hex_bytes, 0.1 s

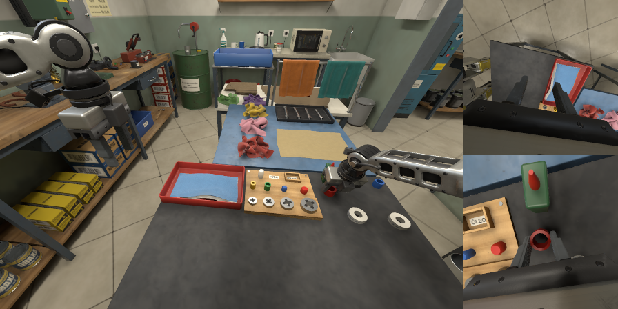R 367 510 424, 2 96 27, 99 0 -10, 36. L -253 247 311, 1 100 0, 10 0 99, 50. Base. Head 0 39. Camera 545, 0 63 78, 100 0 0

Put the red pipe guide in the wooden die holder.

8197AB79B800800800FEA8008008008008008008AC800800800800800
